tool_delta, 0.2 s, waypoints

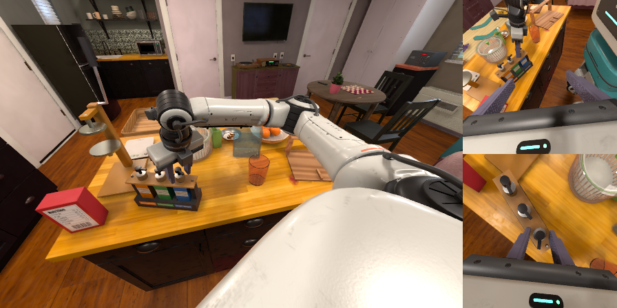R -168 372 340, -23 95 23, 72 0 70, 45. L -301 192 43, 54 66 52, 68 3 -74, 128. Base. Head -42 40. Camera 531, 0 64 77, 100 0 0

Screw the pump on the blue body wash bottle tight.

R500500500500485500500 L500500500 E500500
